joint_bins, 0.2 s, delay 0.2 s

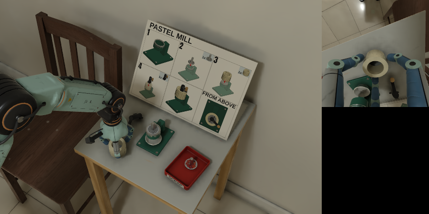R joints -5 27 97 -2 44 -50, 492 46 37, 0 0 -100, 55 83 0, 63, tips 0 -38 147, 34 20 147, -35 20 147. Torso joints 155. Base. Camera 136 -567 1128, 42 46 -79, 74 -67 0

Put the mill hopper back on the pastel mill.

128 128 128 128 128 128 84 128 129 128 127 127 128 129 128 128 128 128 128 128
